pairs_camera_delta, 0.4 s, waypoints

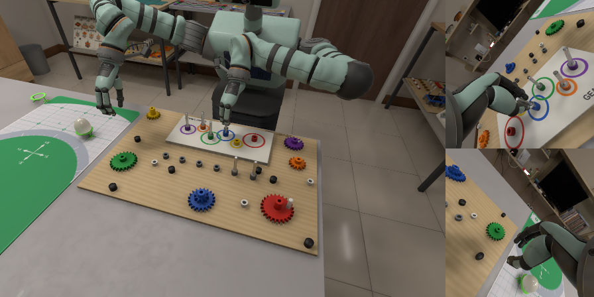R -290 -110 635, -3 74 67, -29 64 -71, 27, tips 12 19 104, 20 59 105, 6 59 106. L 11 -83 693, -4 74 67, 30 -63 72, 3, tips 13 -30 104, 20 -45 105, 5 -45 105. Base. Camera 482, 3 -74 -67

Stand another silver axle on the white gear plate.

R: rotation rx=+0.0 ry=-0.1 rz=+0.1 thumb thumb_x=+0 thumb_y=+0 thumb_z=+0 index index_x=+0 index_y=+0 index_z=+0 middle middle_x=+0 middle_y=+0 middle_z=+0 | L: position x=+0 y=+8 z=+6 grip=-2 thumb thumb_x=+0 thumb_y=-2 thumb_z=+0 index index_x=+0 index_y=+1 index_z=+0 middle middle_x=+0 middle_y=+0 middle_z=+0
